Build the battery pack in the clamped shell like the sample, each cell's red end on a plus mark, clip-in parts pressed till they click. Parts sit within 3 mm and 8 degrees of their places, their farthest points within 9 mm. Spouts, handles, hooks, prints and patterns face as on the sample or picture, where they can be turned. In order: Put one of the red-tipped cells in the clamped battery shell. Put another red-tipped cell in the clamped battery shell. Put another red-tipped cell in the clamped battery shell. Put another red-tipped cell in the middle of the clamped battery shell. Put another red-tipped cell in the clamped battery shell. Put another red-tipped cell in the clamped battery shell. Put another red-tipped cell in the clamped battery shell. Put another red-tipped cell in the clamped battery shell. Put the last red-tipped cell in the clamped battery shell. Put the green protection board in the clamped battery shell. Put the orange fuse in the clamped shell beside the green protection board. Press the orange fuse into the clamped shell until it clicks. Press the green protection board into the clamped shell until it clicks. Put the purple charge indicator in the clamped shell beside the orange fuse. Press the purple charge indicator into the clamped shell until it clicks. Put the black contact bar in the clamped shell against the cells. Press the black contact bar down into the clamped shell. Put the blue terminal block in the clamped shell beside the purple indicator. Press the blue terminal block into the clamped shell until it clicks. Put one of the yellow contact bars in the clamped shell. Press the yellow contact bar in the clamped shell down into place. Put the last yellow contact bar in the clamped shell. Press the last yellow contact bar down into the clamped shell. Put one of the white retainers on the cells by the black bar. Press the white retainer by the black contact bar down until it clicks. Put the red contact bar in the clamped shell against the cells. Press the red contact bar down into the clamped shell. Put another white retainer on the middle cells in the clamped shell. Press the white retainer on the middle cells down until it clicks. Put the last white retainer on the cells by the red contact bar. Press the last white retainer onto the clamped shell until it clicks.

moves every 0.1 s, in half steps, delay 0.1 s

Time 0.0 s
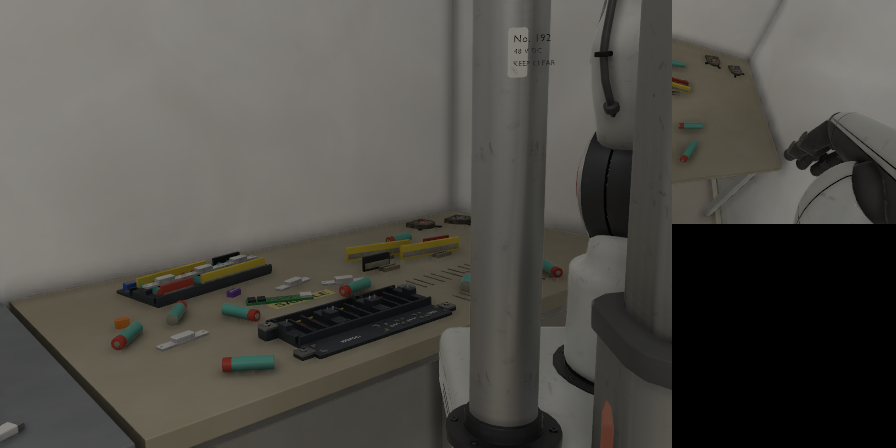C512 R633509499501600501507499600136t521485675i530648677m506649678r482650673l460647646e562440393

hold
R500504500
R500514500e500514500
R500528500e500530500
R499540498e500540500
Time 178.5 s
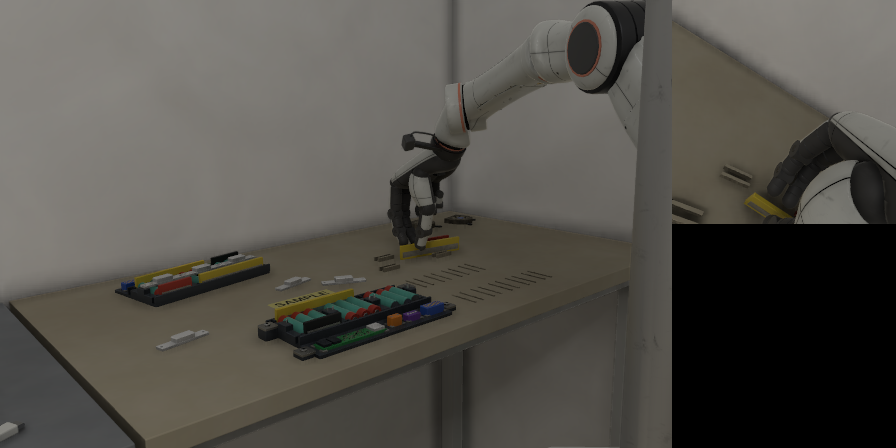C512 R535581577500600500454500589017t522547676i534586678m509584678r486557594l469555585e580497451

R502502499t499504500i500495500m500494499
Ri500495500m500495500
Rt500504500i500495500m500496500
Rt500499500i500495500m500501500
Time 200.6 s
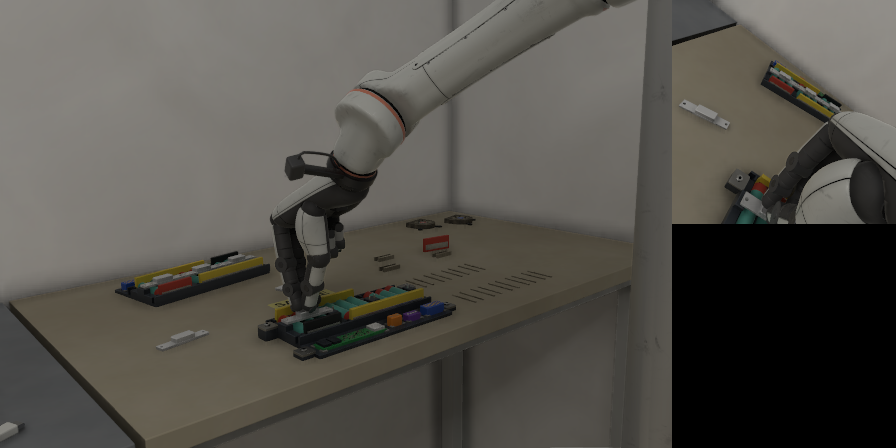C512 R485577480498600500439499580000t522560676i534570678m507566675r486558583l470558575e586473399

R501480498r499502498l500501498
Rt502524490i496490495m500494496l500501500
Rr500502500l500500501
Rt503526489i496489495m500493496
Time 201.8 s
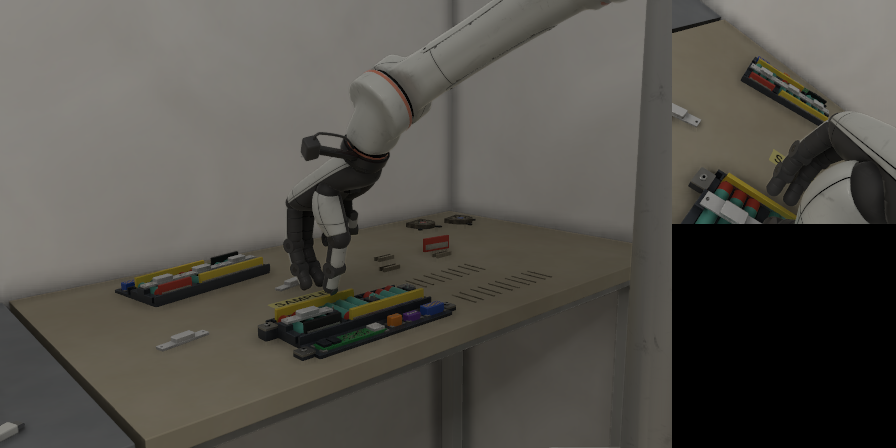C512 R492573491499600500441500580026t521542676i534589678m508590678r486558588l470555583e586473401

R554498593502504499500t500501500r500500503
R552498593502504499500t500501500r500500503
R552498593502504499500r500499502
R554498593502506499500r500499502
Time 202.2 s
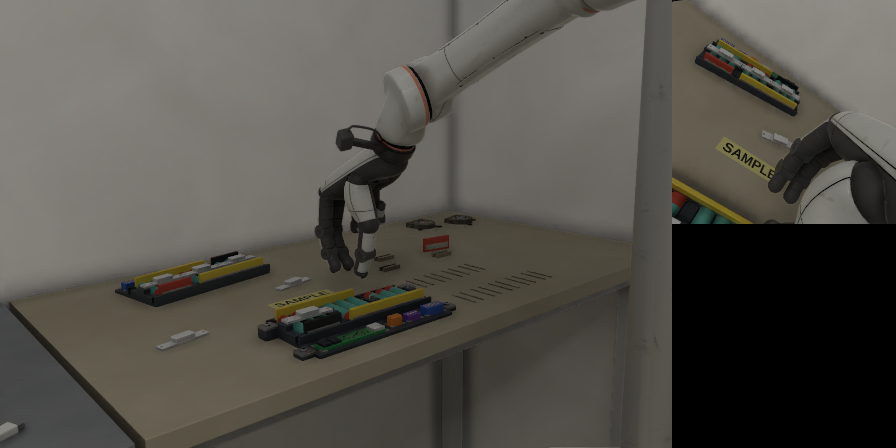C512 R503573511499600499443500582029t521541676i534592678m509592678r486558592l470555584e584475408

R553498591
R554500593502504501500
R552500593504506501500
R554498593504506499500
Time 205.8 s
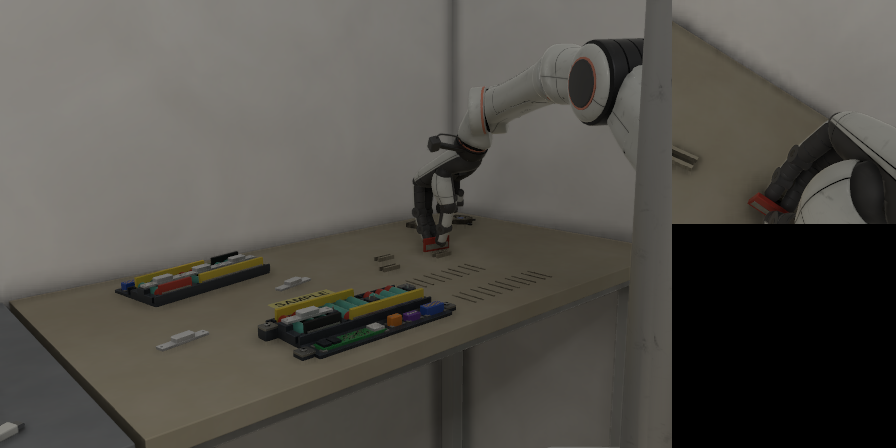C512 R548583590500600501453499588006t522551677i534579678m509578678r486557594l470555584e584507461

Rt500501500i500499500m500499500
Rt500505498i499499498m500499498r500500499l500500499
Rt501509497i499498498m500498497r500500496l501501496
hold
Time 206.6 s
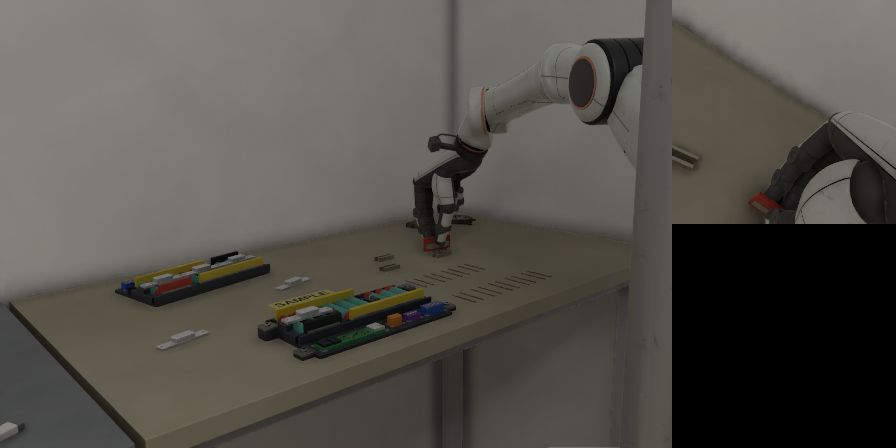C512 R548582590500600501453499589002t521553676i533577678m508576677r486557587l470557578e584507461

R496452487r499501496l500501497
R487444470500498500500
R476452445500496500500r499501496l500501497
R466472420500496500500
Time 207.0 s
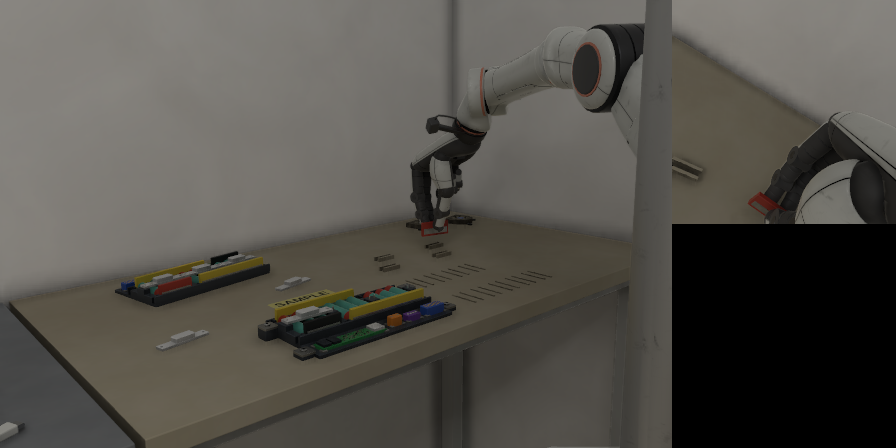C512 R546573586499600502453498588002t521553676i533576678m509576678r486558583l470558575e584503458

R461486407500494500500
R459494402498494499500r500502499l500501499
R456498400498494499500
R456498400498492501500
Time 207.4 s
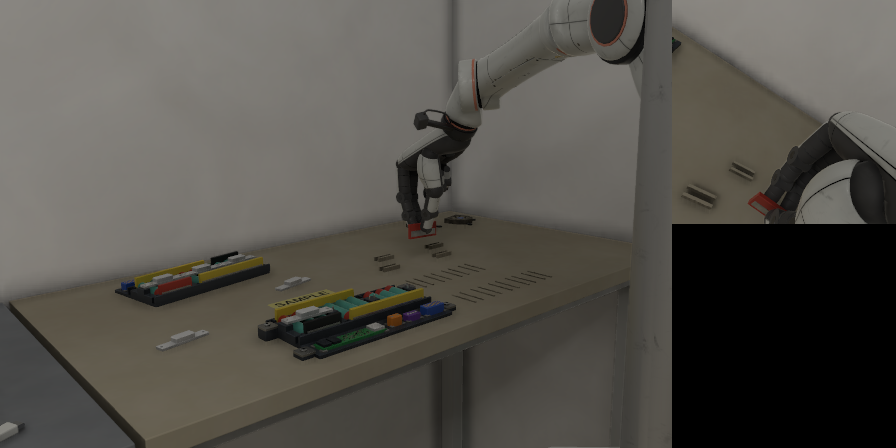C512 R537570566500600502449498586002t521553676i533576678m509576678r486559580l469559573e583489442

R456498398498492501500r500502499
R457498402498494501500
R456498400498494501500
R457498402498494499500
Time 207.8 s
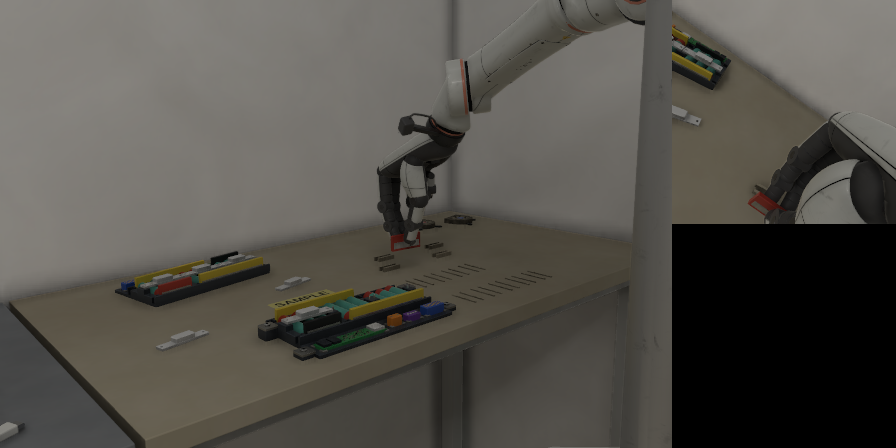C512 R526571544499600503445497584002t521553676i533576678m509576678r486561579l469560572e584480426

R456498400498492499500
R456498400496492501500
R458498406498494501500
R464502419498496501500
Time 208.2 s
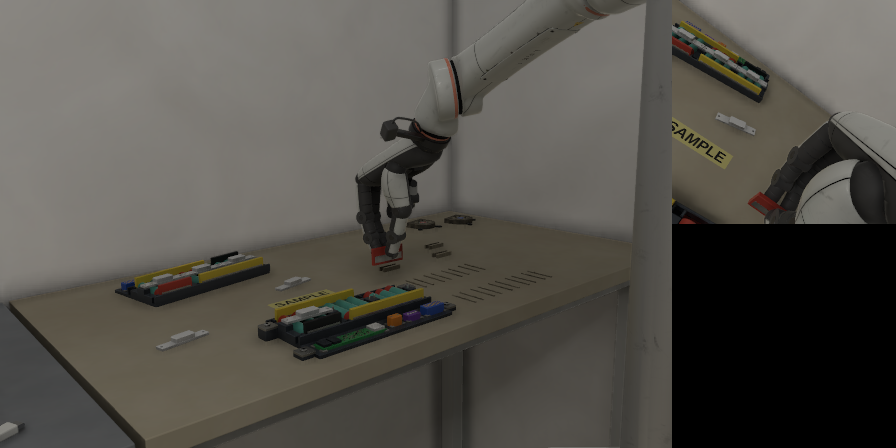C512 R516571523499600502441498581002t521553676i533576678m509576678r486561579l469560572e585475412

R477512444498496501500
R488520466
R496518487
R499512496
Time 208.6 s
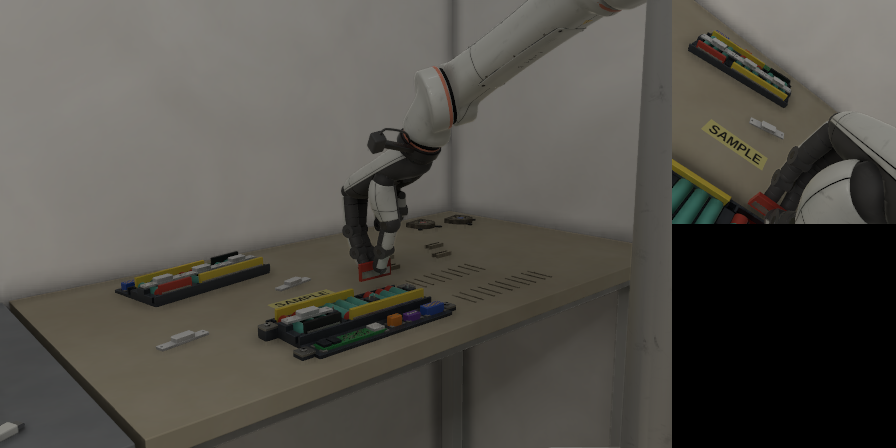C512 R511574512499600502440498580002t521553676i533576678m509576678r486561579l469560572e587474405

hold
R502500499498498501500
hold
hold
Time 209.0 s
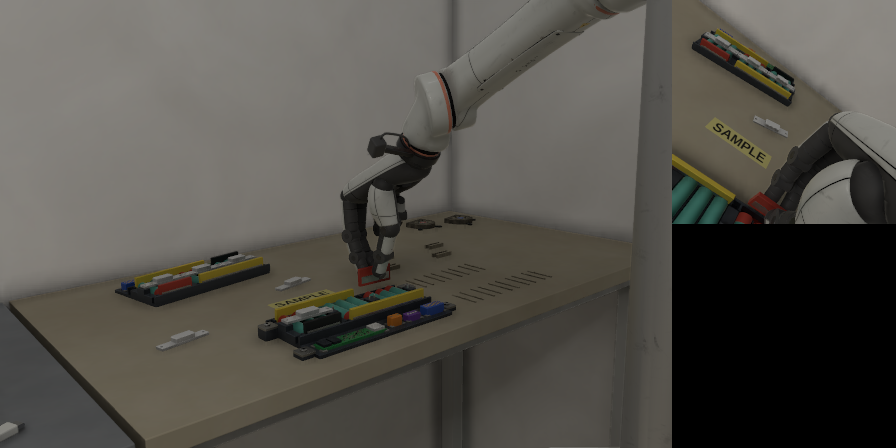C512 R511575512499600501439499579002t521553676i533576678m509576678r486561579l469560572e587474406

hold
R500504500
R501510502498500501500
R501510502
R502506499
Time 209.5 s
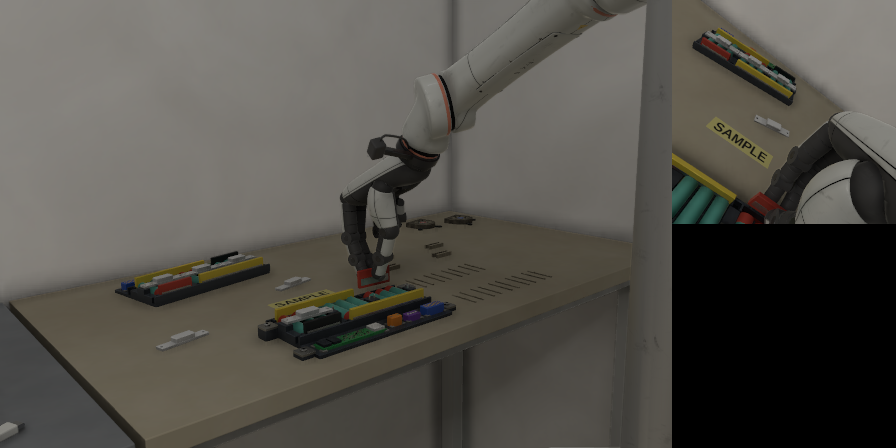C512 R511577512499600500439499579002t521553676i533576678m509576678r486561579l469560572e586474407

R505502494
R506502492
R507500494
hold
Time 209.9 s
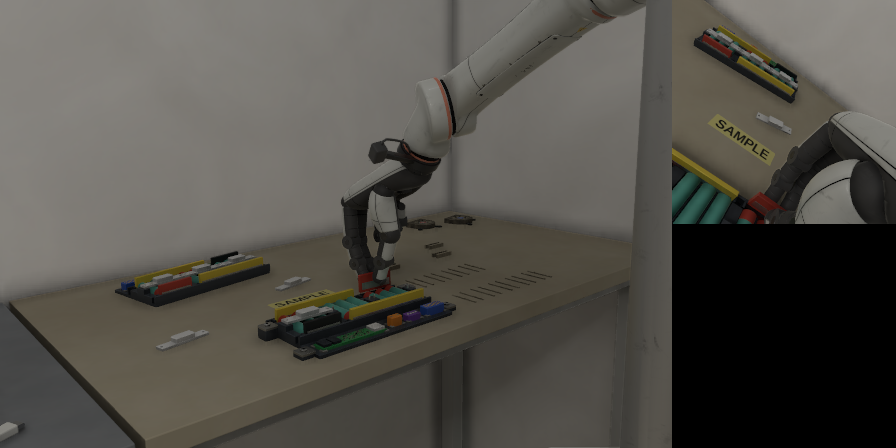C512 R511578512499600500439500579002t521553676i533576678m509576678r486561579l469560572e586474407

R503500497
R501504498
R502504499
R502504499
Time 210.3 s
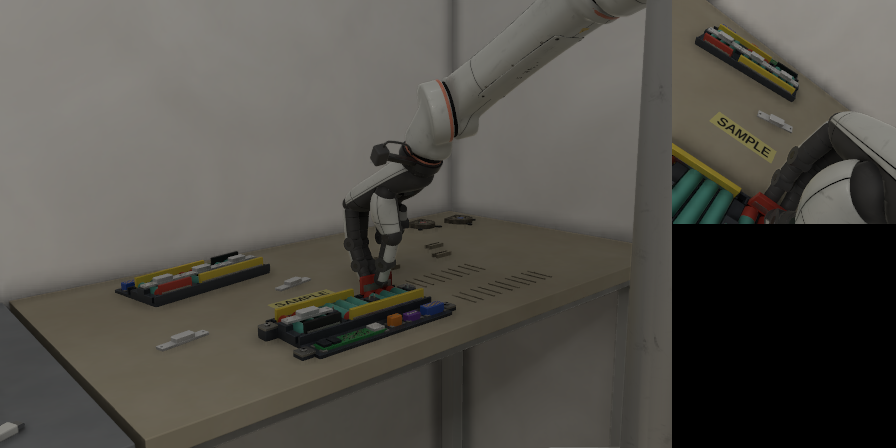C512 R511579511499600500439499579002t521553676i533576678m509576678r486561579l469560572e586474407

hold
hold
hold
Rt501503499i500498499m500498499
Rt500501500i500499500m500499500
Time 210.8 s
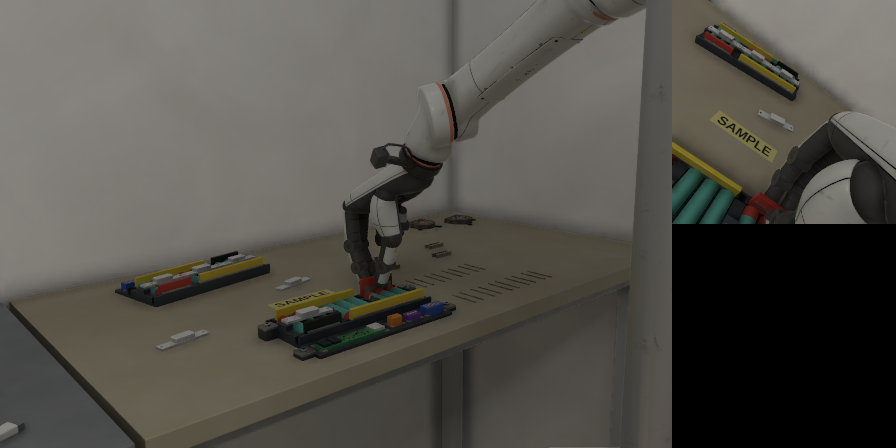C512 R512579511499600500439499579002t521553676i533576678m509576678r486561579l469560572e586474407

Rt500499500i500501500m500501500
Rt500498500i500502500m500502500
Rt500498500i500503500m500503500
Rt500497500i500503500m500503500
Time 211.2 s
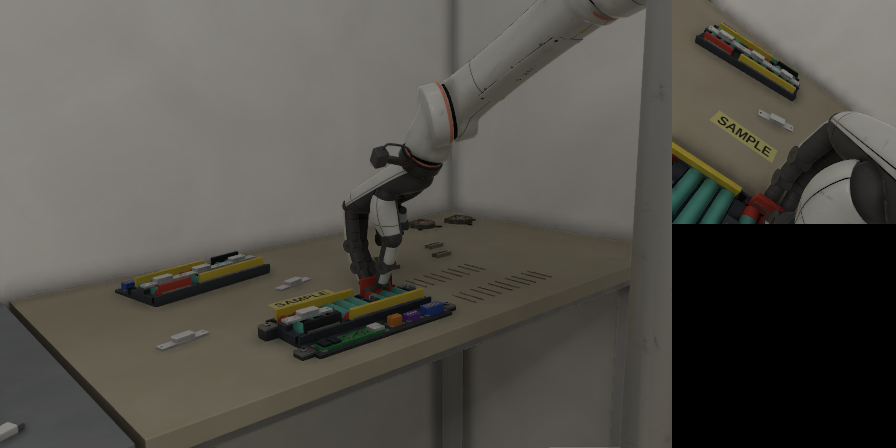C512 R511579511499600500439500579005t521551676i533578678m509577678r486561579l469560572e586474407

Ri500505500m500506500r500499502l500499502
Rt500499500r500495505l501497507
Ri500503500r500499507l501498505
Rr500499505l501498507
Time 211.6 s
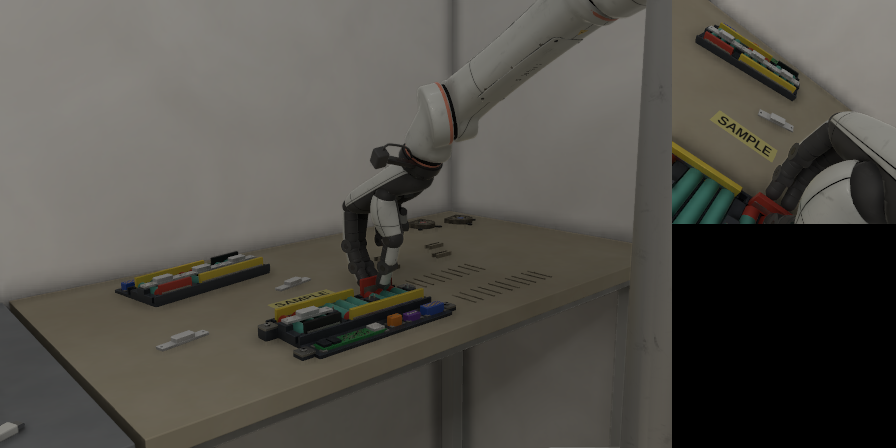C512 R511579511499600500439500579013t521548676i533583678m509583678r486559582l469558575e586474407

R502492499r500500503l501499506
R502480499r500500503l501498504
R501476498r500500503l500500502
R501478498r500500503l500500502
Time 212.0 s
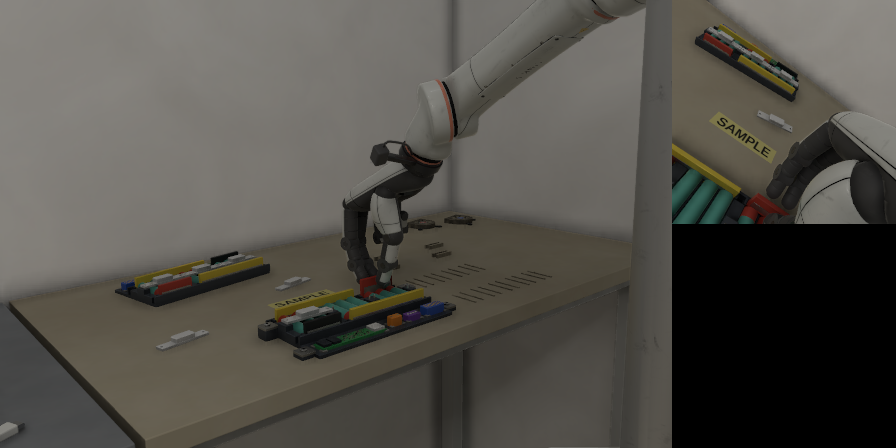C512 R512578511499600500439500579014t521548676i533584678m509584678r486558588l470556583e586474407

R502486499r500500503
Rr500500503
R502498499l501500500
Rr500499502
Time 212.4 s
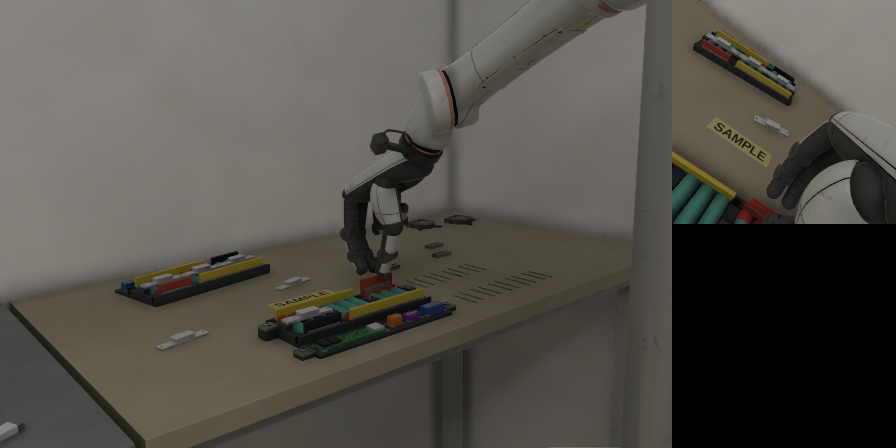C512 R512575511499600500439499579014t521548676i533584678m509584678r486558592l469556585e587474406

hold
Rt500504500i500496500m500495500
R504496501
R504496501502500499500t500504500i500495500m500494500
R504496501t500504500i500495500m500494500
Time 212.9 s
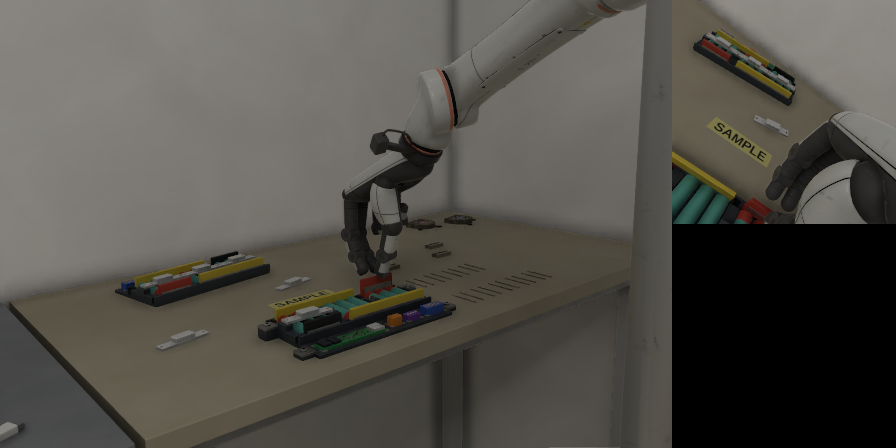C512 R512575511499600500439500579008t521551676i534581678m509580678r486557594l470556584e587474406

Rt500504500i500495500m500494500
Rt500504500i500495500
R501504498t500504500
R501514498t500502500i500499500
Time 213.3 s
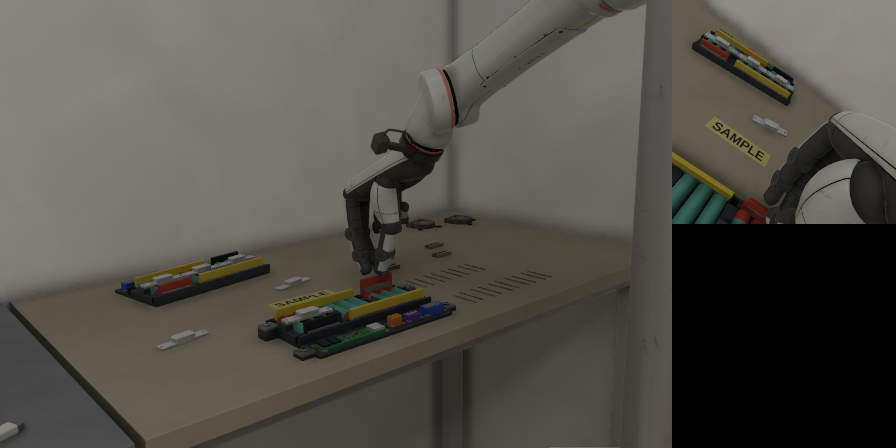C512 R512574512499600501439499579000t521556676i534575678m509573678r486557594l470556584e587474406

R501524498t501507498i499496499m500496498r500500499l500500499
R501526496t501510496i499494498m499493497r500500496l500500497
R501528496t501505498i499497499m500495498l500500496
R503530495r499501497
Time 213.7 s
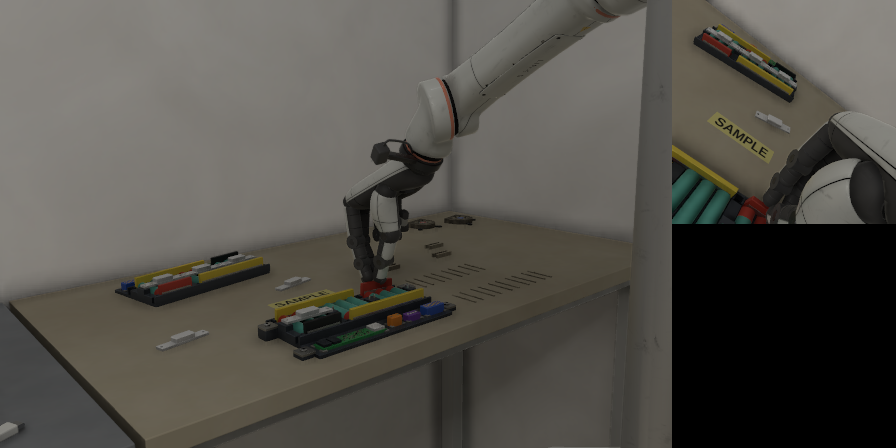C512 R512578512499600501439499579000t521558676i534573678m509572678r486557592l470556583e586474407

R505536494m500497499
R506542492
R506546492
hold
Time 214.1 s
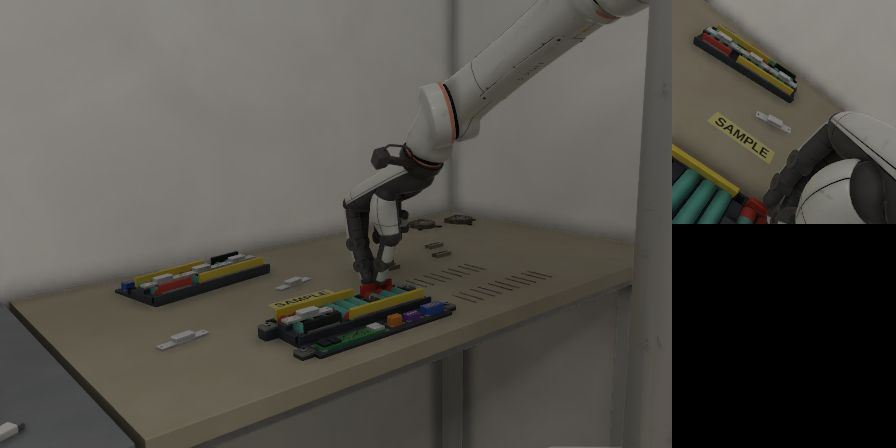C512 R512579512499600502439497579000t521557676i533572678m509571677r486558589l469556581e586474407

R504532493
R503510495
R501492496
R499480496
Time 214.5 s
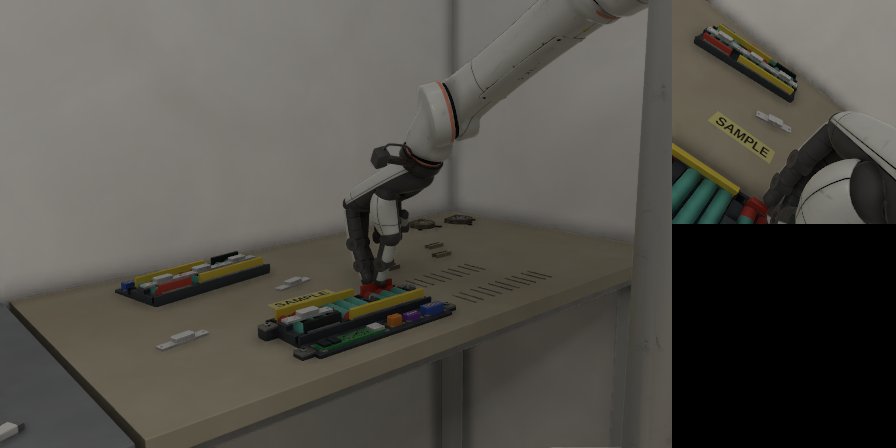C512 R512578511499600501439499579000t521557676i533573678m509572677r486558589l469556581e586474407

R499476498
R502484499t500506499i500497499m499498499
Rt501507498m499498498r500500499l501501500
Rt501508498i499497499l501501499
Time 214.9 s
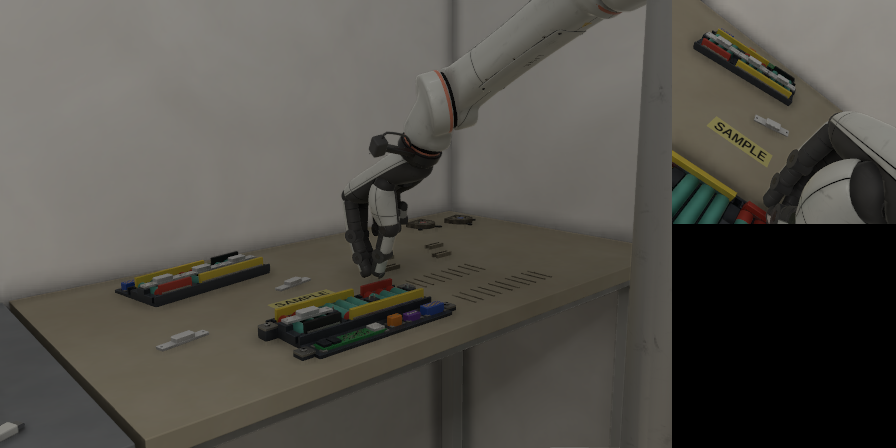C512 R511575511499600501439499579000t521558676i533572678m509571678r486558589l469556581e587474406

Rt501508497i499496498m500497498r500500498
R498496501t501506498i499498499m500498499r500500499
R493492504t500497499i500506500m500506500r500500502l500499502
R479490514500496500500t500488500i500507499m500513500r500500503l500498504
